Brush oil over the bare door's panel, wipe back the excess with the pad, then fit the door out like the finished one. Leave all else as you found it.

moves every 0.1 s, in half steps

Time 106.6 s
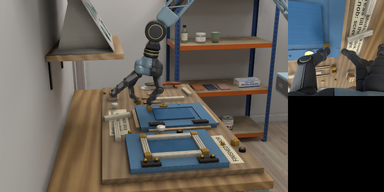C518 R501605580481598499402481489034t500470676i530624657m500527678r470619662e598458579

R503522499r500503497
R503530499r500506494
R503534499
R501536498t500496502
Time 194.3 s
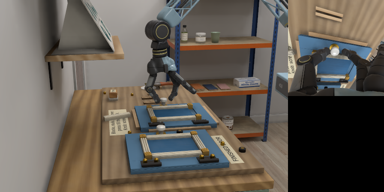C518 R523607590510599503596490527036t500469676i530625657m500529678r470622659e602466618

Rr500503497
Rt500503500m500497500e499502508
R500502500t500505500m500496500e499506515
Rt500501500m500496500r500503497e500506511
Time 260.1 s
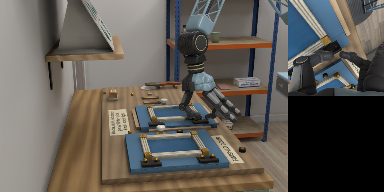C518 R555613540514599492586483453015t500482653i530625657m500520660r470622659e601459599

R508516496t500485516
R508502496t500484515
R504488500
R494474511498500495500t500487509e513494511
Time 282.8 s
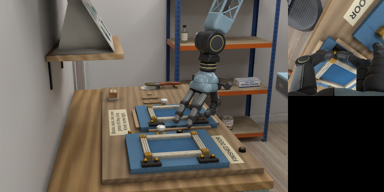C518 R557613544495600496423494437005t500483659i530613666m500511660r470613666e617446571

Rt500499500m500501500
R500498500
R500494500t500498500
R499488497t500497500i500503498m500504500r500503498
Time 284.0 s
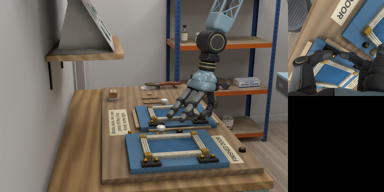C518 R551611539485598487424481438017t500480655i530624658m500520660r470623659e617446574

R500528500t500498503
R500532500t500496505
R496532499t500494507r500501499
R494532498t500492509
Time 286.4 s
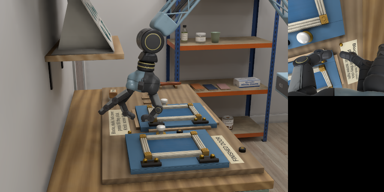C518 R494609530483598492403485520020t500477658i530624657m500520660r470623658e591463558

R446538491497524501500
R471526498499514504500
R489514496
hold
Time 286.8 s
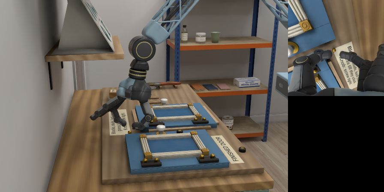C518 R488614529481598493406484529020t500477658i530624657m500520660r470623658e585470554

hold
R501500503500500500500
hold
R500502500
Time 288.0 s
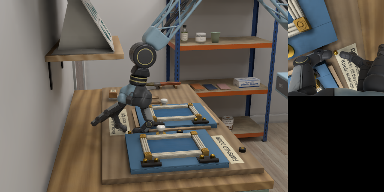C518 R488619529481598493406484529020t500478657i530624657m500520660r470623658e583472554

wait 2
R500498500t500499501m500498500
R501494498t500502501m500495500
R501494498t500503500
Rt500505500m500495500
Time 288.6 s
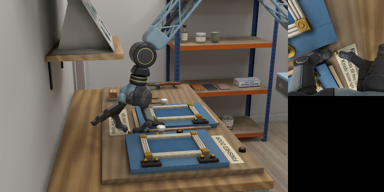C518 R489619528481598493406484529015t500478658i530624657m500517660r470623658e583472554

Rt500505500m500495500
Rt500504500m500495500
Rt500504500m500495500
Rt500504499m500495500
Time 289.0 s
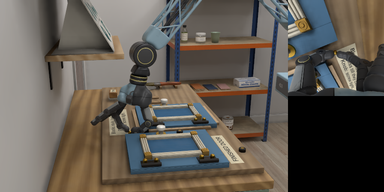C518 R489619529481598493406484529006t500483659i530624657m500512661r470623658e583472554

Rt500501499i500499501m500498499r500501499
Ri500495504m500497497r500498501
Rt500500498i500493506r500497503
R500500500i500493506r500497502
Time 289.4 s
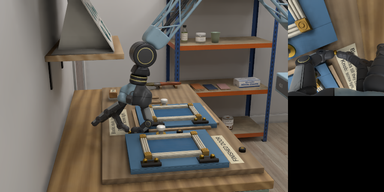C518 R489619529481598493406484529006t500483658i530621660m500512660r470619662e583472554

R500496500i500494505m500498499r500499500
R502488501
R511474504t500502499i500496502r500495503
R526460512499500497500
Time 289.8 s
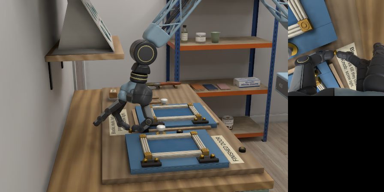C518 R489616529481598493406484529006t500482658i530614665m500511660r470617663e585470555

R549448522498500493500
R569446532498500493500
R585464540499500491500
R590488540497500490500
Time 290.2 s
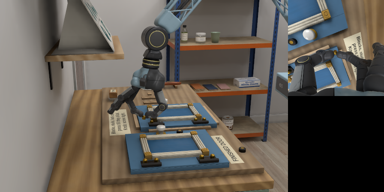C518 R504606535486599492405489529006t500483658i530613666m500512660r470614665e596459560

R573510533497500490500
R552520526498500493500
R529520513
R511514504
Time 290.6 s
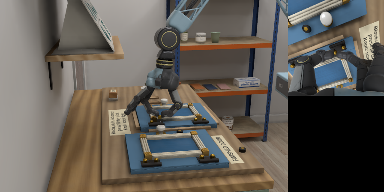C518 R516609540490599490405493530006t500483658i530613666m500512660r470613665e600456565

R502508501
R500504500501500498500
hold
hold
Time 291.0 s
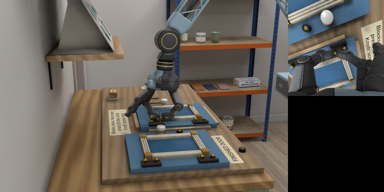C518 R516610540491599490405494529006t500483658i530613666m500512660r470613665e599457564

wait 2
R500502500t500501500i500500501m500497499r500499501
R499504502
R499506502
R502508501
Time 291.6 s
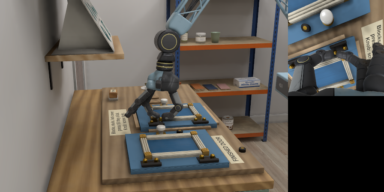C518 R516611541491599490405494529006t500482658i530613666m500511660r470613666e599457564

R503508499
R500506500
R500506500
hold
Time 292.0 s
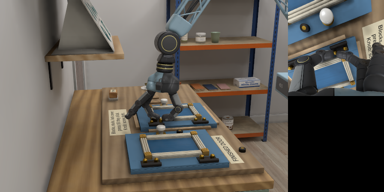C518 R516612541491599490405494529006t500482658i530613666m500511660r470613666e598458564

hold
hold
Rm500499499
R500498500t500499500m500499500
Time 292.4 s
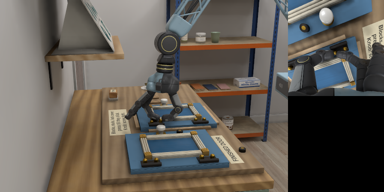C518 R516613541491599490405494529006t500482658i530613666m500511660r470613666e598458564

Rm500501500
R500498500
R500494500t500498500m500502500
R497490501502500501500t500498500i500501499m500502500r500501499
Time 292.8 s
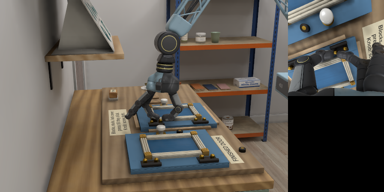C518 R516612540491599490405494529008t500481658i530613666m500512660r470613666e598457564

R490488503507500505500t500495500i500503498m500507500r500503498
R482488504512500509500i500507494m500507500r500507495
R473494505517502511500t500497500i500509493m500506500r500508494
R470500506519502511500t500499500i500508494r500508494
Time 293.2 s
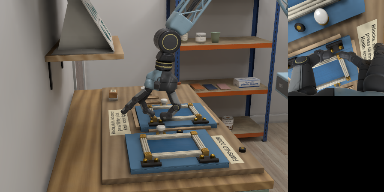C518 R512610542486599498405487529019t500477658i530619662m500519660r470618662e600457558

R478508502514502509500i500505496r500506495
R489512502508500507500i500502498
R497518503
R499524502502500501500t500500501i500503497
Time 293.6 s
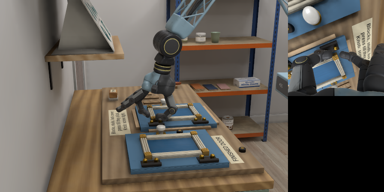C518 R509611542481598505406480529019t500478656i530621660m500520660r470624657e599458552

R499530504t500499502i500504496
R497534503t500498504
R494534504t500496506i500505496
R494534504t500495508
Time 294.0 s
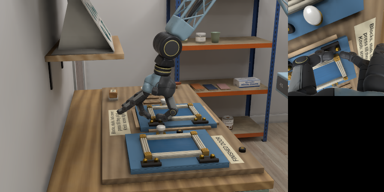C518 R510612542482598505406482529016t500481652i530622660m500520660r470624657e598459552

R492534504t500494509i500503497
Rt500492510
Rt500491512
Rt500490513
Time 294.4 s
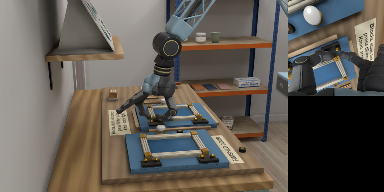C518 R510612542483598505406482529016t500481652i530625657m500520660r470624657e598459552

Rt500486514m500503500
R494528504t500482513m500505500
R494522504t500480513m500505500
R496506505t500479512
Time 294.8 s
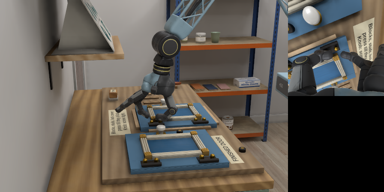C518 R509611542483598504406482529023t500478656i530625657m500524660r470624657e598459552

R501490503t500480511
R515474493503492503500t500482508
R532460482503480499500
R549458465501464496500t500501498
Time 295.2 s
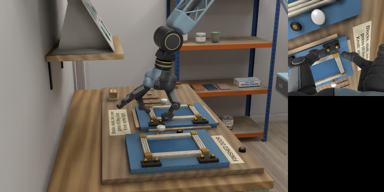C518 R512606540483598504404482522042t500460666i530625657m500526660r470624657e603455553

R567468452503450492500t500510493
R584480439504438489500t500512493
R596490431503430486500t500509495
R599498428500428487500
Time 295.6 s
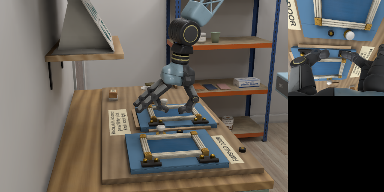C518 R529601527489599501403489478033t500470659i530625657m500526660r470624657e612449556

R599504428499426487500
R599510428497426486500t500501499
R599516428494426487500
R598522430492428488500
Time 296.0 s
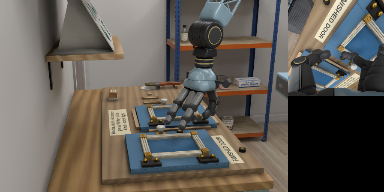C518 R551603511498600496429496429030t500472658i530625657m500526660r470624657e616447558

R597528429491428490500
R591534431490432492500
R585536438490438492500
R567534450489450494500
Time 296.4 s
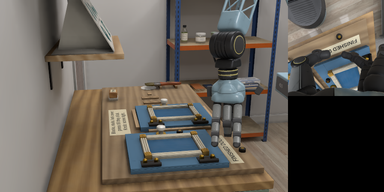C518 R571609497507599491473493404030t500472658i530625657m500526660r470624657e612449558

R547530466491466495500
R524520481495482496500
R512510492499492497500
R503504497498498499500
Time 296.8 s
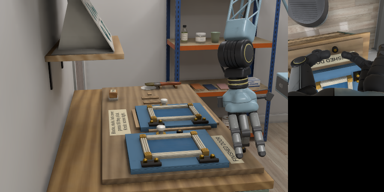C518 R578614492511599490490491401030t500472658i530625657m500526660r470624657e607452557

hold
R499500502
hold
hold
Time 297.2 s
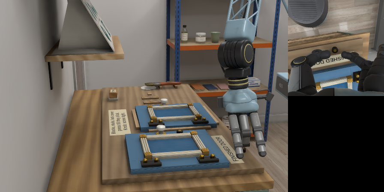C518 R578614492511599489490490401030t500472658i530625657m500526660r470624657e607452557

R500504500
R500510500
R500518500
R500522500
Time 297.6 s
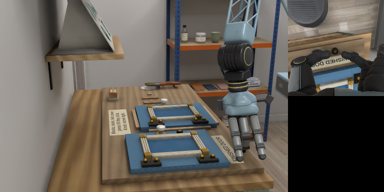C518 R578617491511599489490490401030t500472658i530625657m500526660r470624657e605453556

R500522500
R502518501
R502512501
R500506500
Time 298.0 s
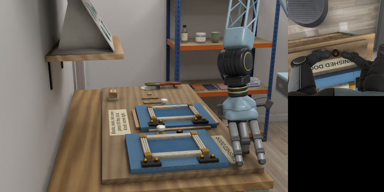C518 R578620492511599489490490401030t500473657i530625657m500526660r470624657e603455555

hold
hold
R500498500t500502501m500496500
R500494500t500504501m500495500
Rm500495500
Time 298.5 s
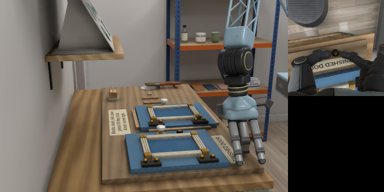C518 R578619492511599489490490401024t500475658i530625657m500522660r470624657e603455555

Rt500504500m500495500
Rt500503500m500495500
Rt500503500m500495500
Rt500504500m500495500
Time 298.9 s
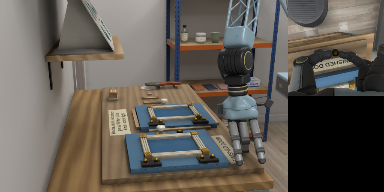C518 R578619492511599489490490401016t500478658i530625657m500517660r470624657e603455555

R500498500t500499499m500499499
Rt500501498i500496503m500497498r500497503
Ri500493506r500494505
Rt500502499i500493506m500497499r500493506
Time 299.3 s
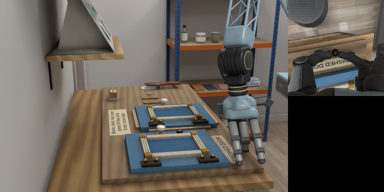C518 R578619491511599489490490401015t500478657i530620660m500516660r470621660e603455555

Ri500494505r500492506
R500496500i500492506r500493506
R499492504r500494504
R494484515500502500500m500497499
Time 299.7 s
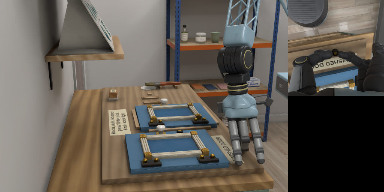C518 R578618492511599489490490401015t500478657i530613666m500516660r470612667e604454556

R489476530500504500500i500497502r500500499
R481468553500508500500r500499500
R470464574503514499500
R462468592503516499500
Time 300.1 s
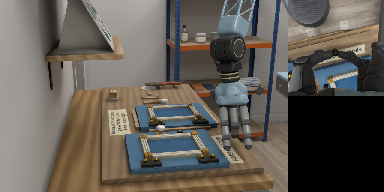C518 R573611505510599489482491402015t500478657i530611668m500516660r470611667e609450564

R457474604501518498500
R455478609500518500500
R457480612503518499500
R457484612503518499500
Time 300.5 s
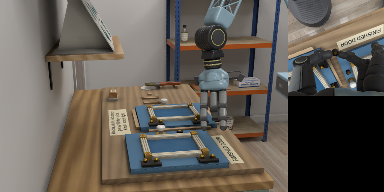C518 R563606529509599488469491405015t500478657i530611668m500516660r470611667e615447576

R455490611503520499500
R455494611503520499500
R455496609504518501500
R455498611504518501500t500502500m500496498
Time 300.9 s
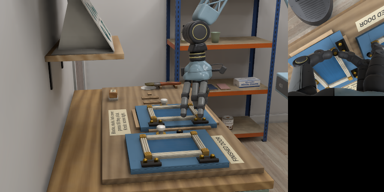C518 R554605553508599487455492411015t500478657i530611668m500516660r470611667e617446585

R457502612503518499500
R455508611503518499500
R455512609503518499500
R458514602502518501500
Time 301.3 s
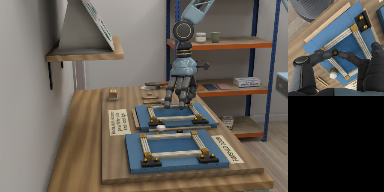C518 R544607577507599487443493418014t500478658i530611668m500515660r470611667e614450595

R464518593502516501500
R472520571502512501500
R481518546502508501500
R490512522502504501500
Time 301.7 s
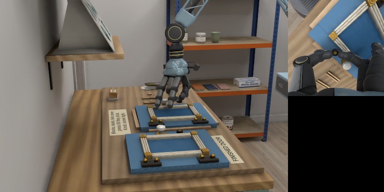C518 R539611591506599487437494423014t500478658i530611668m500515660r470611667e610454602

R497508508
hold
R500502500502500501500
hold
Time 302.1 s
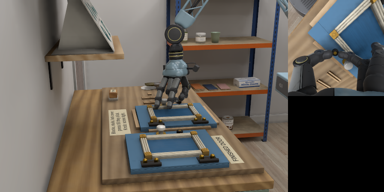C518 R539612592506599488437494423014t500478658i530611668m500515660r470611667e609454602

hold
hold
R503500499
hold
R501504498
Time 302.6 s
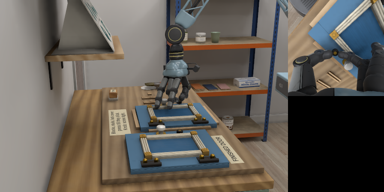C518 R539612592506599488437494423014t500478658i530611668m500515660r470611667e609454602

R501508498
R500510500
R502508501
hold
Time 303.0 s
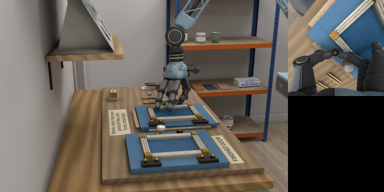C518 R539614592506599488437494423014t500478658i530611668m500515660r470611667e608455602

R500502500
hold
R500500500
hold
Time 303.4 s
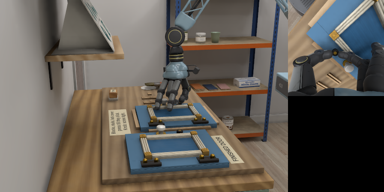C518 R539614592506599488437494423014t500478658i530611668m500515660r470611667e608455602

Rt500501499m500498499
R500498500t500500499m500499500
Rt500499500m500501500
R500498500
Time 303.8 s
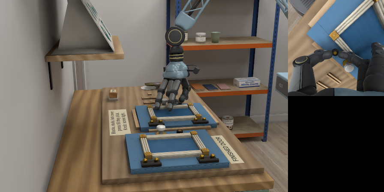C518 R539614592506599488437494423015t500478658i530611668m500516660r470611667e608455602

R500496500t500498500m500502500
R501490498t500496500i500506496m500506500r500506496
R499488491498490506500t500493500i500510493m500509500r500509494
R496488482496476511500t500495500i500511492r500510493
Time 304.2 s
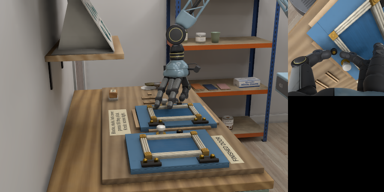C518 R539612590504599487441492420026t500473658i530618663m500522660r470617663e609454602

R494490475494464517500t500498500i500508493r500508494
R492494469492456521500r500505496
R495502473493460519500i500503497r500503497
R496510482494474511500i500505496r500502498
